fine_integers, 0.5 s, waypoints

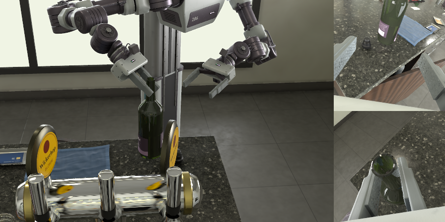R 412 -543 261, 80 19 -57, 24 -97 0, 27. L 387 -311 180, 6 -96 -26, -100 -6 0, 104. Camera 1294 -1377 938, -60 60 -52, 70 71 2
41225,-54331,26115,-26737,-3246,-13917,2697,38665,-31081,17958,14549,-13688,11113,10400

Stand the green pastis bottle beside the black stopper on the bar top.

40898,-44071,25200,-25789,-5291,-13428,0,38445,-32354,16894,14636,-13736,11129,10400
